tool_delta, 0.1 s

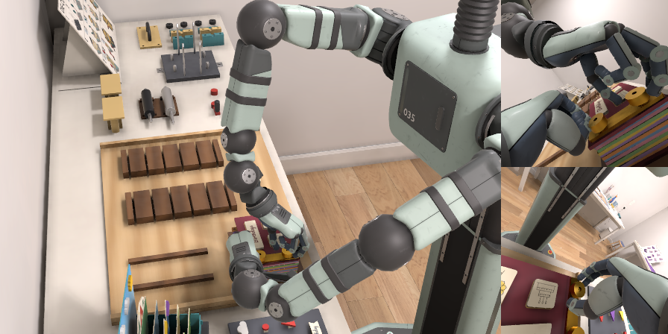R 81 1001 1038, -1 100 0, 94 1 -33, 31, tips 13 17 104, 20 61 105, 5 61 105, -9 34 55. L 2 1012 1041, 8 80 60, 30 56 -78, 0, tips 18 -37 68, 16 -33 101, 5 -36 63, -8 -34 56. Base. Camera 1087, 0 60 80, 100 -1 0

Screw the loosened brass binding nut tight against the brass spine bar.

R500501500500501449501t500500500i499500501m500500500r500500500 L500505505499500499500t500500500i501506497m500500500r500500500 B500500500
